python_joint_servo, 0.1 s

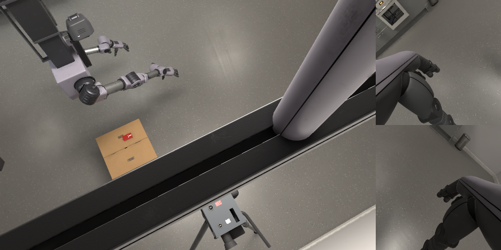R joints 49 -16 9 142 26 -142, 624 18 541, 1 0 -100, 100 0 1, 96, tips 15 -12 123, 26 105 124, 5 106 125, -16 106 122, -40 102 103. L joints -20 26 97 22 -40 5, 366 417 543, 0 0 -100, -100 0 0, 96, tips 15 12 123, 26 -105 124, 5 -106 125, -16 -106 122, -40 -102 103. Torso joints 312. Base. Camera 195 -1238 2673, 16 35 -93, 89 -46 -2
right.servo_j([0.852, -0.274, 0.165, 2.487, 0.452, -2.486])
right.gripper.move(0.096)
right.move_thumb(0.015, -0.012, 0.123)
right.move_index(0.026, 0.105, 0.124)
right.move_middle(0.005, 0.106, 0.125)
right.move_ring(-0.016, 0.106, 0.122)
right.move_little(-0.040, 0.102, 0.103)
left.servo_j([-0.349, 0.452, 1.698, 0.382, -0.692, 0.087])
left.gripper.move(0.096)
left.move_thumb(0.015, 0.012, 0.123)
left.move_index(0.026, -0.105, 0.124)
left.move_middle(0.005, -0.106, 0.125)
left.move_ring(-0.016, -0.106, 0.122)
left.move_little(-0.040, -0.102, 0.103)
torso.move(0.312)
base.move(0.000, 0.000, 0.000)

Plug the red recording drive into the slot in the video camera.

right.servo_j([0.826, -0.259, 0.171, 2.397, 0.379, -2.421])
left.servo_j([-0.350, 0.451, 1.697, 0.381, -0.691, 0.087])
